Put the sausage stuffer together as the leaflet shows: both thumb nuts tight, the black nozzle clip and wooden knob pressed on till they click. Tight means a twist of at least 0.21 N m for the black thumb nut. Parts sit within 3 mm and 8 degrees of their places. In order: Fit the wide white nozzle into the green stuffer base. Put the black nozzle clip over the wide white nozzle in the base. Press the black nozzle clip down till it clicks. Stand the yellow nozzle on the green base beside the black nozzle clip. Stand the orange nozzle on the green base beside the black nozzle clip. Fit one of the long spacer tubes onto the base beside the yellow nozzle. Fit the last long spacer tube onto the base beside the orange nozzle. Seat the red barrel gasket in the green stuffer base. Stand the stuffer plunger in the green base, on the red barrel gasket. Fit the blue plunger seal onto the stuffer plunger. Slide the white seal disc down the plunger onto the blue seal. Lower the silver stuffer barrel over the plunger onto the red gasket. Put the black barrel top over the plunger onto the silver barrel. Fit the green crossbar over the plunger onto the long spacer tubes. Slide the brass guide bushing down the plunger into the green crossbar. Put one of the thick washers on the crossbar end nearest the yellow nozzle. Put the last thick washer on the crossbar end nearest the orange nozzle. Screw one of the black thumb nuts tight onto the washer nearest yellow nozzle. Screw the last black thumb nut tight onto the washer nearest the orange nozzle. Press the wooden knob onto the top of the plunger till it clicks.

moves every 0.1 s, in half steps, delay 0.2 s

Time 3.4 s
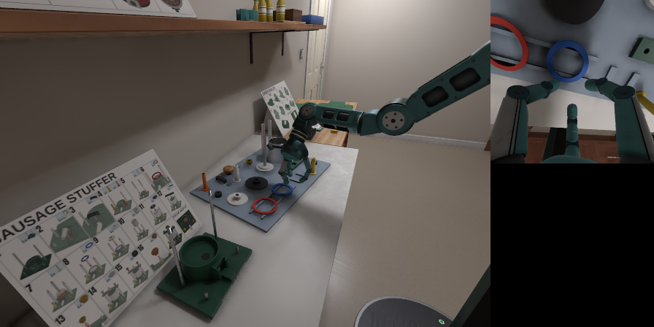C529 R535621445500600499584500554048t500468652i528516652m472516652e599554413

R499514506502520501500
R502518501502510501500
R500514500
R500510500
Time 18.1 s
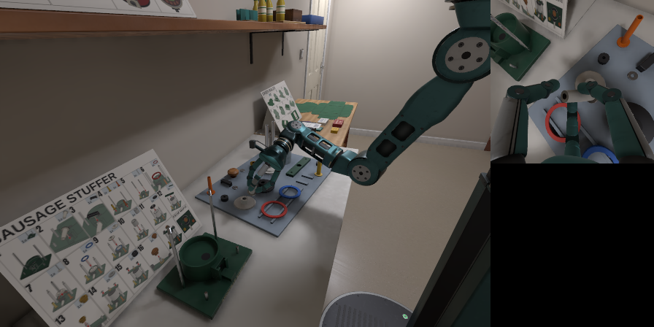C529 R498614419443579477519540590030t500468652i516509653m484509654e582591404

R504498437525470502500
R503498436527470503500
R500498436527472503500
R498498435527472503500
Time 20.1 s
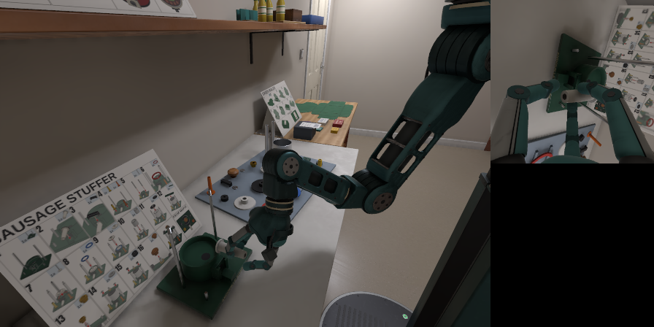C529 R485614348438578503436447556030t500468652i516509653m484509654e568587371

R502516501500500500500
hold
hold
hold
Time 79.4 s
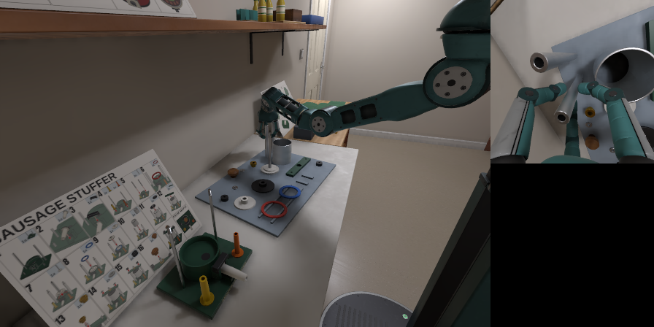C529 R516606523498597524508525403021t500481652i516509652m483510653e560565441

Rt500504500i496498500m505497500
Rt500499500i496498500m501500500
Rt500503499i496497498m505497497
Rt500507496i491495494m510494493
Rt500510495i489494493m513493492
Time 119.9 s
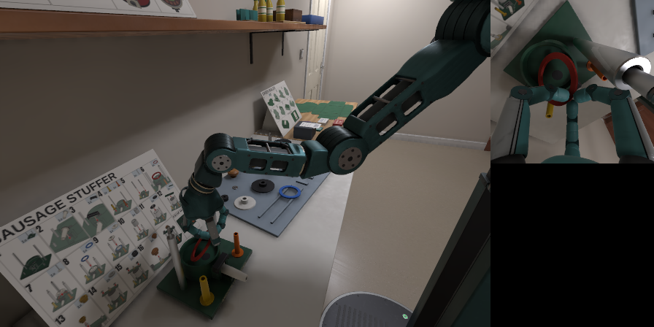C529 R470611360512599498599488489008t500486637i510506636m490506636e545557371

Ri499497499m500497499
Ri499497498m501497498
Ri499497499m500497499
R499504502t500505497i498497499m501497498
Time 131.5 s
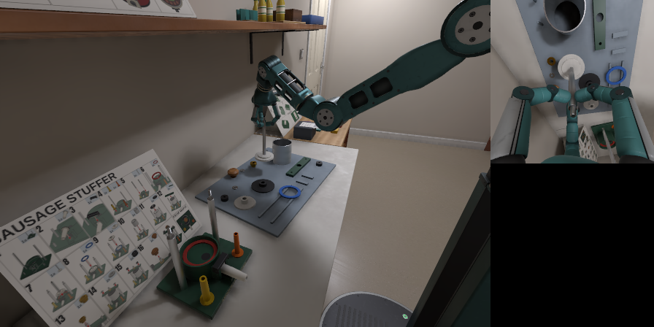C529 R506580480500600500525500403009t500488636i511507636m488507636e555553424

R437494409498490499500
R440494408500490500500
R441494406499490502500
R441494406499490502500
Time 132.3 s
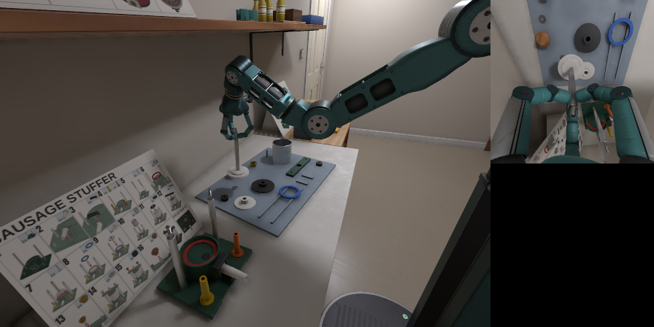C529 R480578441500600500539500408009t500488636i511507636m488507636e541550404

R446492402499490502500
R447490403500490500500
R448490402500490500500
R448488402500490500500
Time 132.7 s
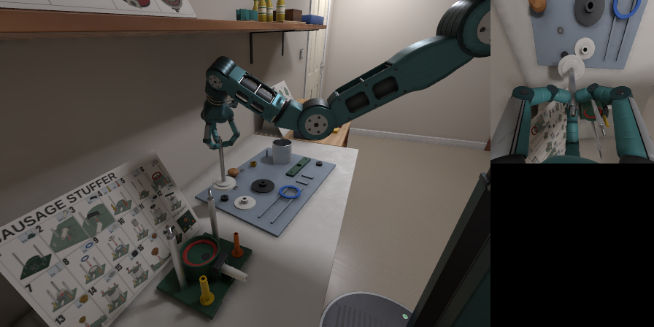C529 R469577421500600500546500411009t500488636i511507636m488507636e535545393

R448488402499490502500
R451486401499490502500
R454486400499490502500
R457486402500490500500
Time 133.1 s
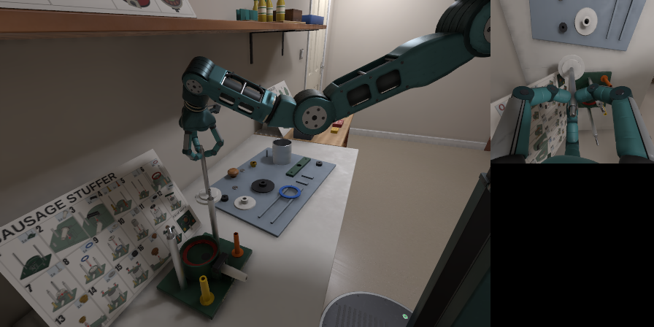C529 R458575400500600500552500415009t500488636i511507636m488507636e529535383

R461486405500490500500
R476482402499490502500
R496480398499488502500
R519484406499486502500t500512491i480490482
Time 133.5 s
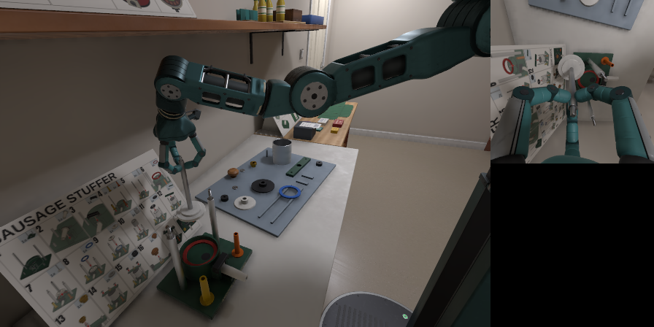C529 R449572380501600500558500419009t500488636i511507636m488507636e524520372

R538486425500488500500
R548494457500490500500
R547494485
R532498501
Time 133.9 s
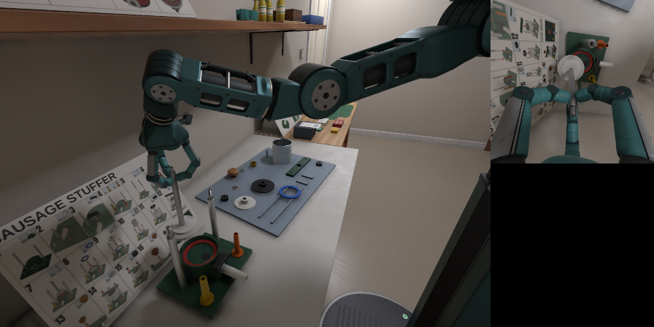C529 R454569362500600500565500424009t500488636i511507636m488507636e529529363

hold
hold
hold
hold
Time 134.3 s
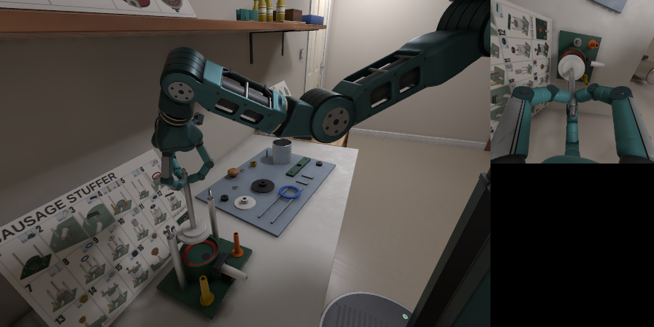C529 R459569361499600500566500425009t500488636i511507636m488507636e531534363

R502506501e500504500
R502520501e500520500
R502538501e500536500
R500546500e500544500
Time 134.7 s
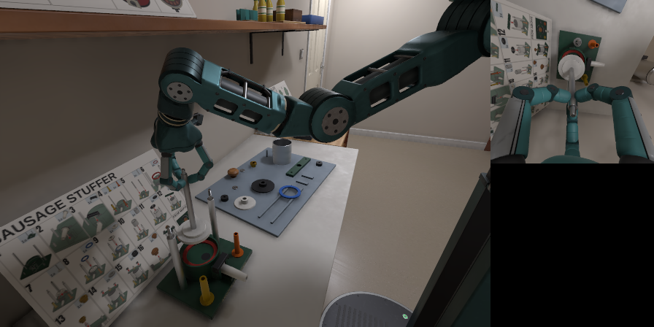C529 R459570361500600500566500425009t500488636i511507636m488507636e531536363

R500546500e500544500
R500536500e498538499
R502518501e497526501
R502502501
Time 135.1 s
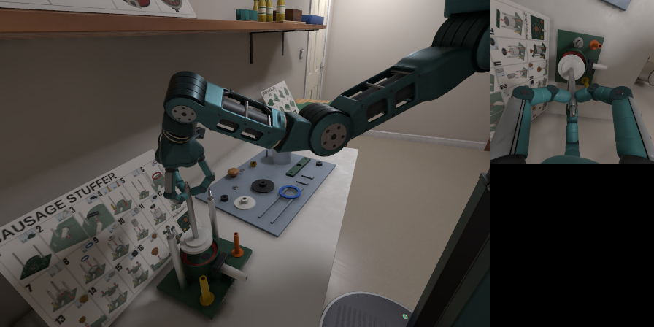C529 R459580361500600500566500425009t500488636i511507636m488507636e531545363

Ri480490481m520490482
Ri480490481m520490482
Ri480490481m520490482
Ri480490481m520490482
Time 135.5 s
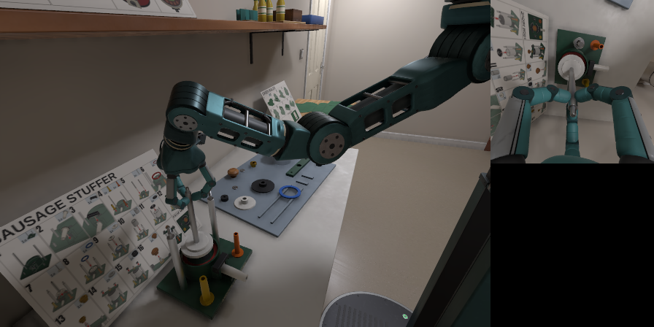C529 R459581361500600500566500425009t500488636i511507636m488507636e531546363

R502508501498500499500i480490481m520490482
R502522504497500498500i480490481m520490482
R502528504497500498500i480490481m520490482
R502524501i480490481m520490482
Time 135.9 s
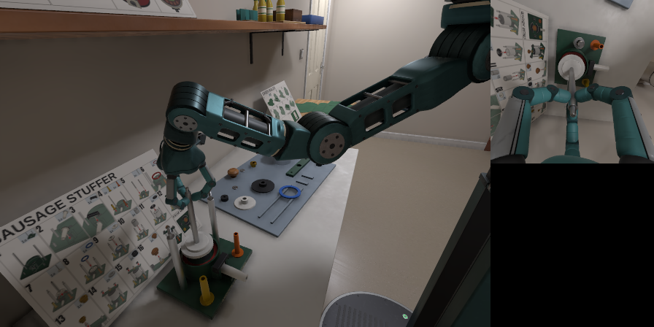C529 R459583361500600499566499425009t500488636i511507636m488507636e531547364

R500516500i480490481m520490482
R502512501i480490481m520490482
Ri480490481m520490482
Ri480490481m520490482
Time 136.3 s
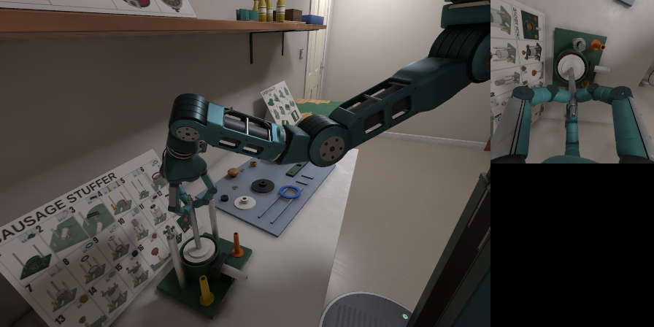C529 R459588362501600498566498425009t500488636i511507636m488507636e532549364

Ri480490481m520490482
Ri480490481m520490482
R500500500t500511492i482491483m518491484
Rt500505497i491495494m509495494
Rt500499500i499500500m501500500
Ri501500500m499500500
Rt500498500i502501500m498501500
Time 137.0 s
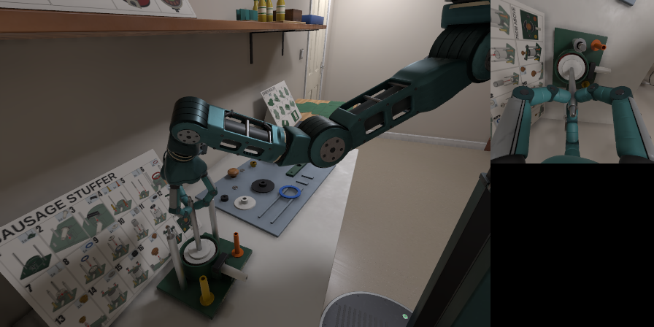C529 R459588362501600498566498425010t500487636i512507636m488507636e532549364

Rt500498499i502501499m498501499
Rt500496500i503502500m497502500
Rt500492500i506504500m493504500
Rm495503501
hold
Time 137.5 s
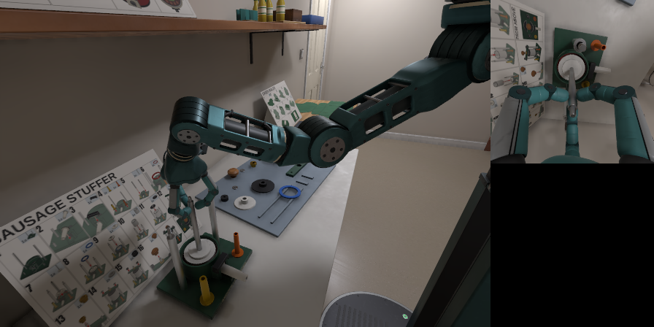C529 R459588362501600498566498425019t500482636i515509636m484509636e532549364

hold
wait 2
R500484500
R500460500
R506438506500504500500
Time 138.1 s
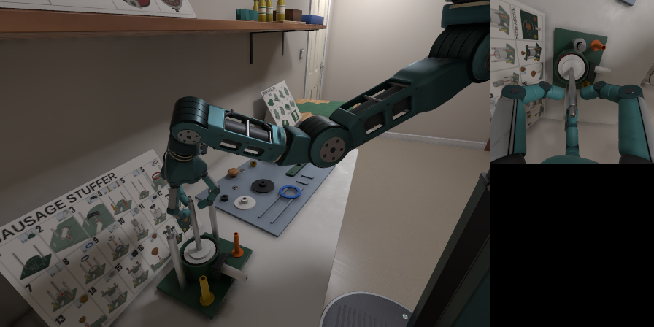C529 R459588362501600498566498425028t500478636i519511636m481511637e532548364

R517432515500508500500
R539450539500512500500
R563478561501518498500
R576508578501522498500
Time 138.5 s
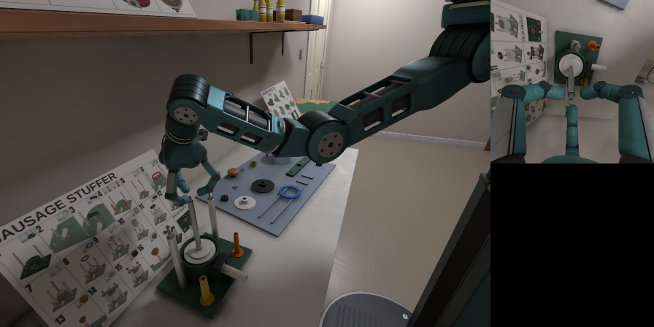C529 R461576364500600498563498423028t500478636i519511636m481511637e531547366

R576522583502522501500
R571534587504520505500
R564538590505520508500
R562542589506520506500
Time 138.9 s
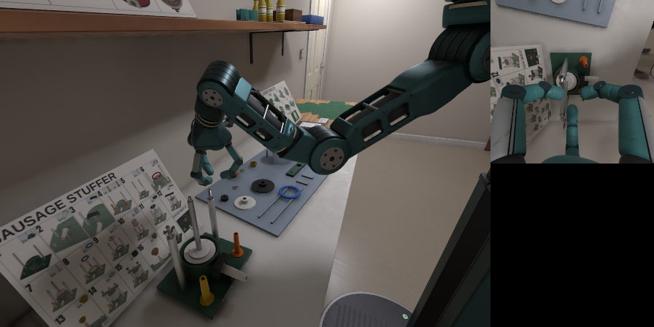C529 R476577380498600499551500414028t500478636i519511636m481511637e539562374

R565546585507520504500
R568550580505520503500
R571552575502522501500
R574552570501522498500
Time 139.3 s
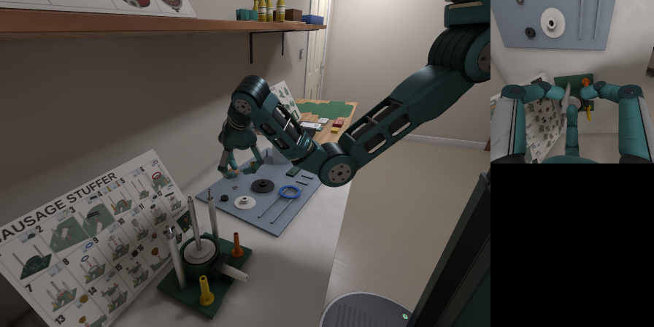C529 R489586398493600503538505408028t500478636i519511636m481511637e550576382

R575554566499524497500
R577556562498524496500
R580556560497524493500
R583556557495524492500
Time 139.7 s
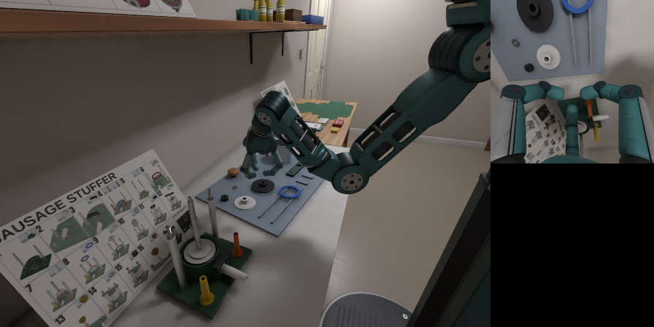C529 R505597412494600504522505403028t500478636i519511636m481511637e563585388

R583556552494526491500
R581556555494524494500
R575556561498522496500
R568556561501522498500
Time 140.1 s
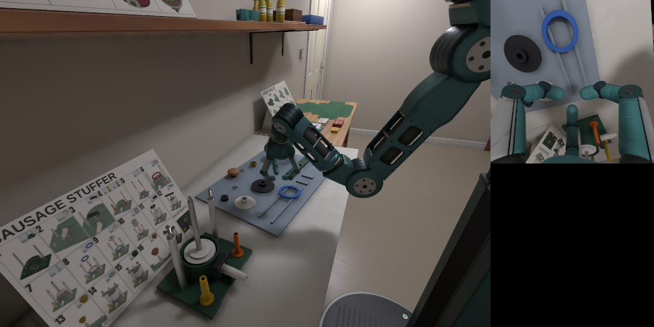C529 R522609424499600500505500400028t500478636i519511636m481511637e576591392

R559554556501520498500
R540546537501514498500
R519538519502508501500
R506528506502504501500
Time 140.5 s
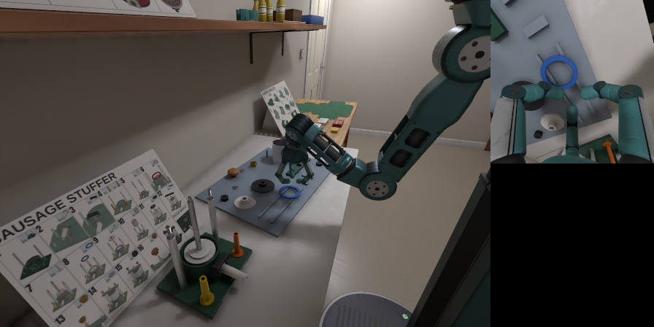C529 R535620436500600499490499400028t500478636i519511636m481511637e586594393

R500518500
R498508499
hold
hold
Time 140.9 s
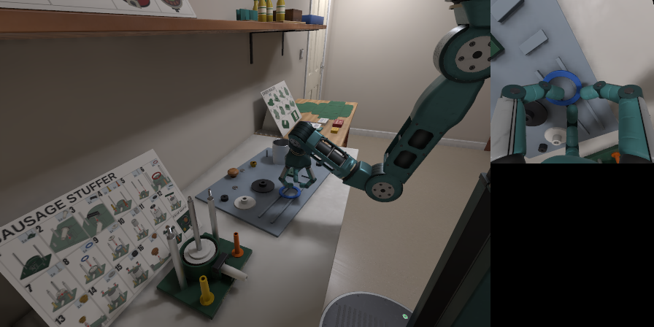C529 R537625437500600500488500401028t500478636i519511636m481511637e588594392

R503522499t500499501i501500501m499501500
R503542499t500496501i504502501m496502500
R502546501i504502500
R500534500t500497500
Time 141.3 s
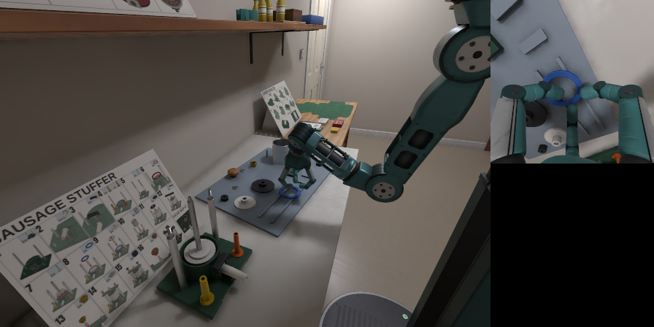C529 R537629437500600500488500401028t500477636i520511637m480511637e590595391

R500524500
R500516500
hold
R503508499501500498500
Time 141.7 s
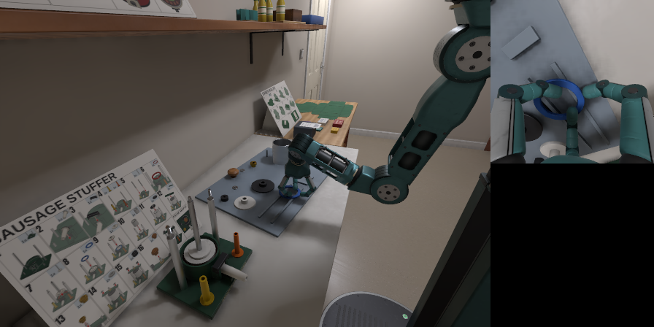C529 R537635437500600500488500401035t500474636i523513636m478513636e591595391

hold
hold
Rt500503501i498499500m501499501
Rt500505501i496498500m503498501
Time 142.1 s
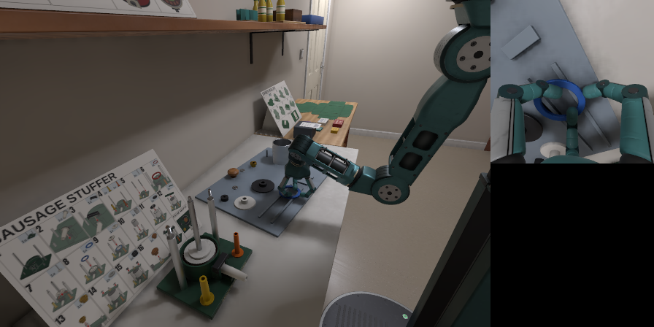C529 R537635437499600501488501401035t500475636i523513636m478513636e591595390

R501506498
R501506498t500504500i496498500m504498500
Rt500503500i501500500m504498500
Rt500503500m504498500
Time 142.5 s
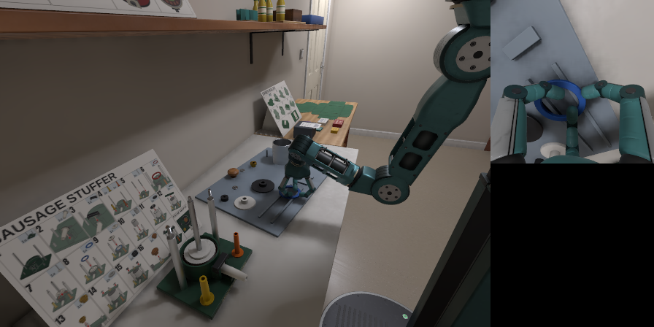C529 R537635437500600501488501401028t500479636i521512637m481511636e591595390

Rt500503500m504498500
Rt500503500m504498500
Rt500503500m504498500
Rt500503500m504498500
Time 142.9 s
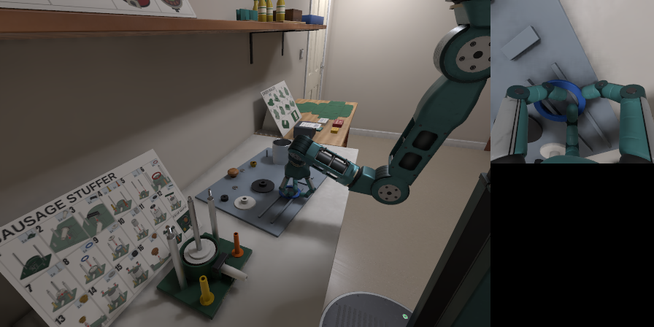C529 R537635437500600501488501401023t500483636i522512636m485509636e591595390

Rt500503500m504498500
Rt500503500m504498500
Rt500503500m504498500
Rt500503500m504498500
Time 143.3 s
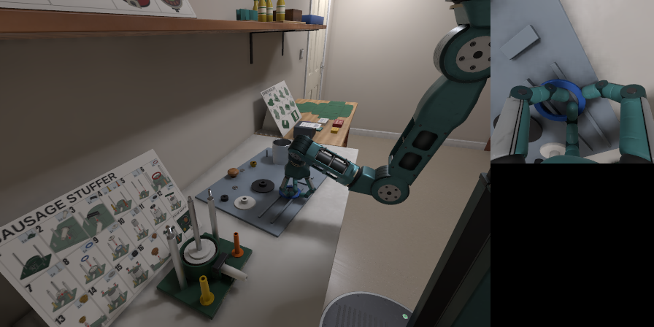C529 R537635437500600501488501401019t500486636i522513636m487507636e591595390

Rt500504501m504497500
Rm505497500
Rt500504500
Rt500505500m505497499
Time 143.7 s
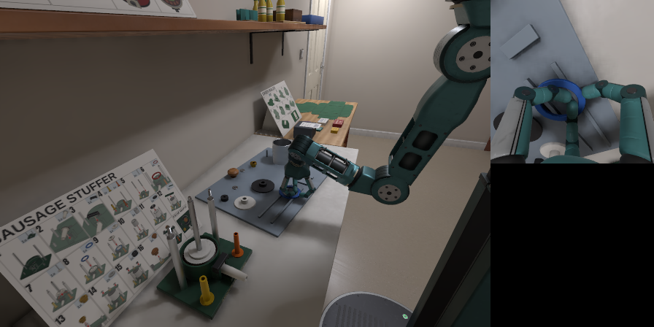C529 R537635437499600501488500401014t500491637i522513637m490506637e591595390

Rm505497499
Rt500501498i497498498m504498497
Rt500500498
Rt500502498i495497499m505497497
Ri496498499m504498498
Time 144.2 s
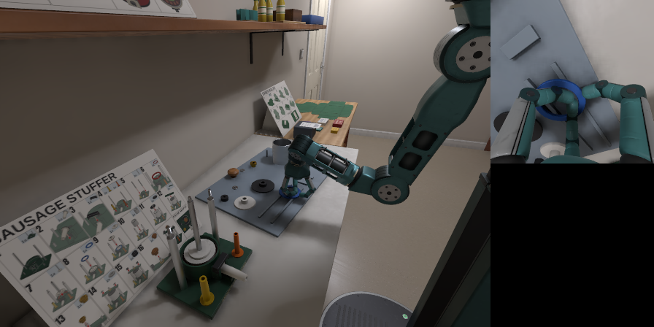C529 R537635437499600501488500401010t500493637i521512636m492504637e591595390

hold
Rt500503498i496498498m505497496
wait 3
R500500500t500503498
R500496500
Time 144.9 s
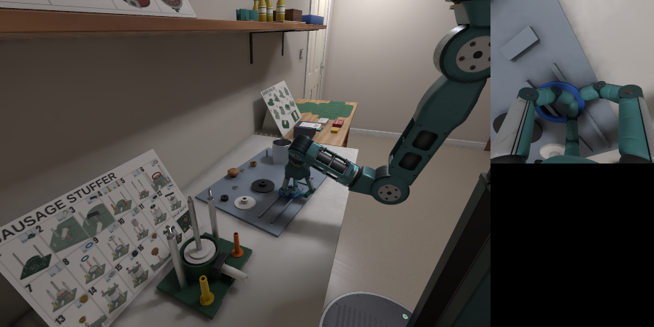C529 R537635437500600501488501401007t500494636i519511635m493504637e591595390

R500490500
R498484499
R498474499t500504498i496498498m506496496
R495464497499498502500i497498499m506497496
R479446480500492504500
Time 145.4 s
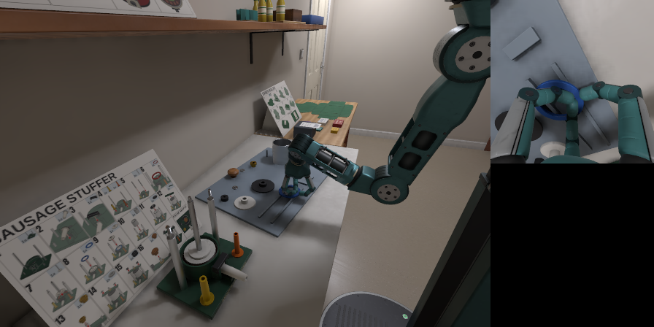C529 R537633437500600501488501401007t500494636i518510635m493504637e591595391

R462430459501484506500t500504497i496498498m507496495
R446424443503482507500m506497496
R440428434503482507500m507496495
R437432432502482508500t500505496i495497497m508496494
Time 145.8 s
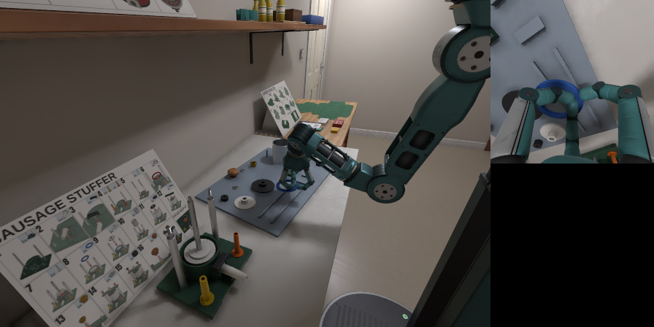C529 R531621432497600501495501400006t500494636i518510635m493504637e585594391

R437436432500480507500t500506496i494496497m509495493
R434438432502480508500t500507495i493496496m510494492
R430438435503478511500i492495495m510494491
R428440434503478511500t500505496i494497497m508495494
